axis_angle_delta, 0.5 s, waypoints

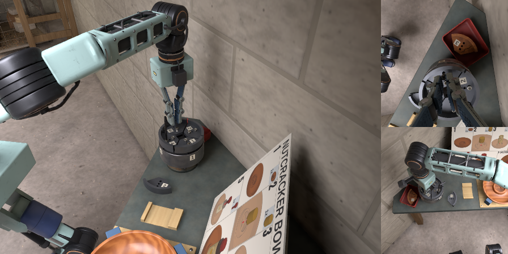R 502 279 141, 0 0 -100, 78 62 0, 9. Base. Camera 670 -415 674, -14 77 -62, 99 16 -1

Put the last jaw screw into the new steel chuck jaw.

position: 0.0 0.0 -0.2; rotation: 0.57 -0.17 -0.80 0.2; gripper: 0.0
base: 0.0 0.0 0.0
